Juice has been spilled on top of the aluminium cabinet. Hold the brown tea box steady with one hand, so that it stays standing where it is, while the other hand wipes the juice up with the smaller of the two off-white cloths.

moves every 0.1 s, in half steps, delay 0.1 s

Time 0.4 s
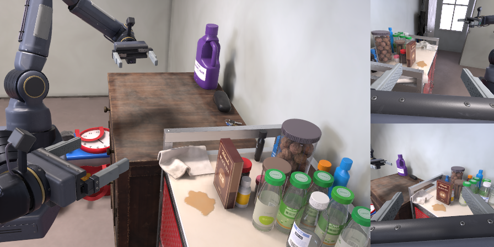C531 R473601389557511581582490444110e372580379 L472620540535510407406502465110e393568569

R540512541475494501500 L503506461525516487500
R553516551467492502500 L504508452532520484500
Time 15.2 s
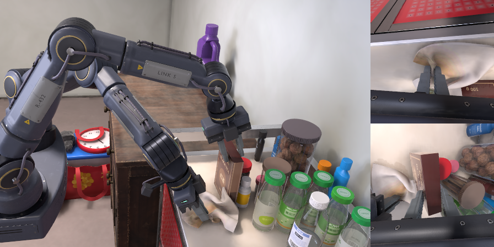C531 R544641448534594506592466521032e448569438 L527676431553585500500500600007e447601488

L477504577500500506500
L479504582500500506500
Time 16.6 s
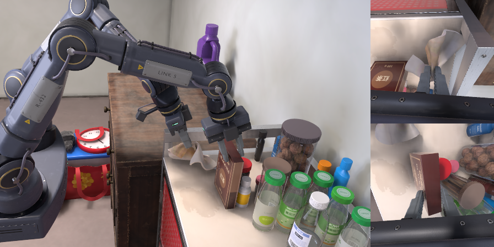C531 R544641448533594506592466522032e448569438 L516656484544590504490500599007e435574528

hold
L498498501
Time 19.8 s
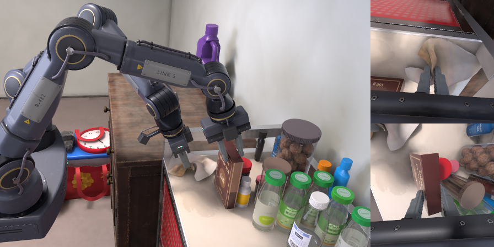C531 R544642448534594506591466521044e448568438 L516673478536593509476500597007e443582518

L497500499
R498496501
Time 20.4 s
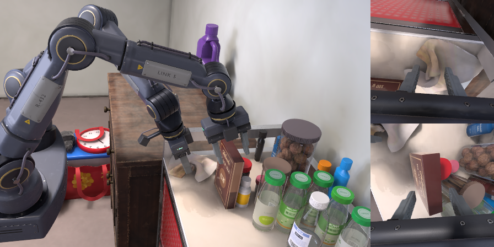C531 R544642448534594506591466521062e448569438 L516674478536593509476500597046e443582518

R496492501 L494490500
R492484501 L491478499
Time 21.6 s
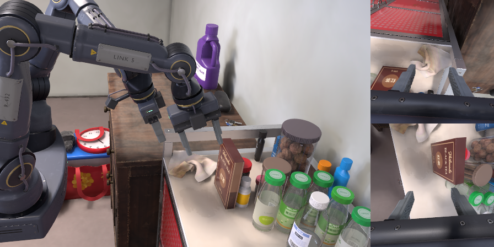C531 R519628435535594506591465521069e423559419 L491643477536593510475500597069e420565527

R452496473 L455468504
R468496482 L470480505
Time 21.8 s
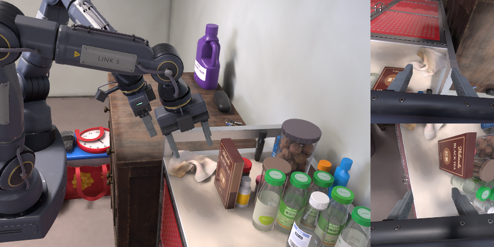C531 R514628432534594507591465521072e418559413 L486639477537592509475500597071e416563529

R485498493498500501500 L486490503
hold
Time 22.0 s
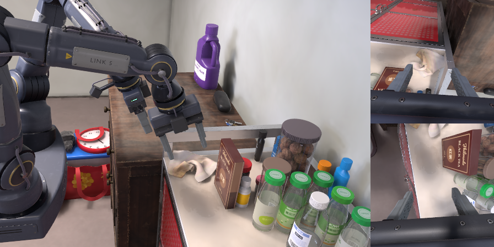C531 R512627431534594506591466521072e417559411 L484638477537593509475500597071e415562530

L498498501
hold
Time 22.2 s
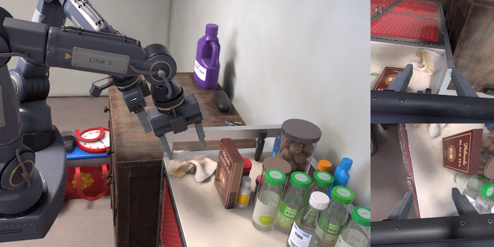C531 R512628431534594506591466521072e417559411 L484638477536593509475500597071e415562530

hold
hold
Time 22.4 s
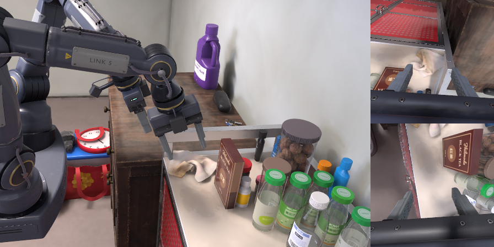C531 R512628431534594506591466521072e417559411 L484638477536593509475500597071e415562530

hold
hold
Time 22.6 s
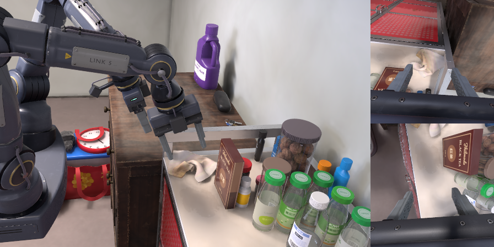C531 R512627431534594506591466521072e417559411 L484638477536593509475500597071e415562530

hold
hold
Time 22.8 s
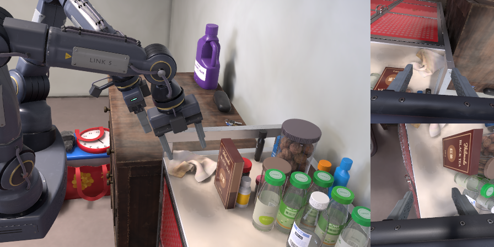C531 R512627431534594506591466521072e417559411 L484638477536593509475500597071e415562530

hold
hold
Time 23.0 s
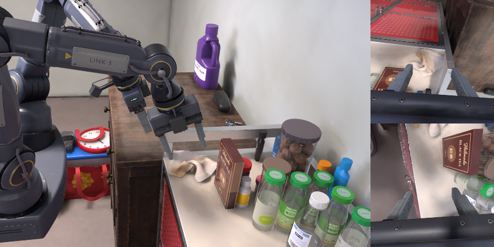C531 R512627431534594506591466521072e417559411 L484638477536593510475500597071e415562530

hold
hold
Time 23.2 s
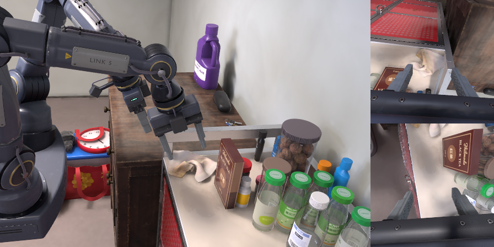C531 R512627431534594506591466521072e417559411 L484638477536593510475500597071e415562530

hold
hold
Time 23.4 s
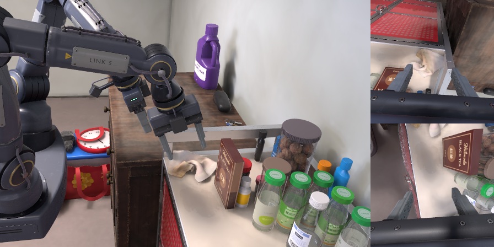C531 R512627431534594506591466521072e417559411 L484638477536593510475500597071e415562530

hold
hold
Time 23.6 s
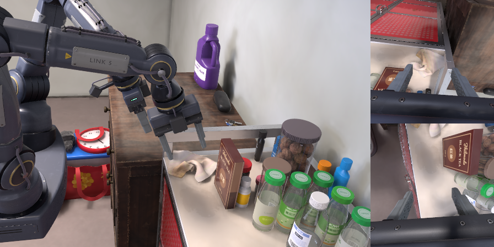C531 R512627431534594506591466521072e417559411 L484638477536593510475500597071e415562530

done
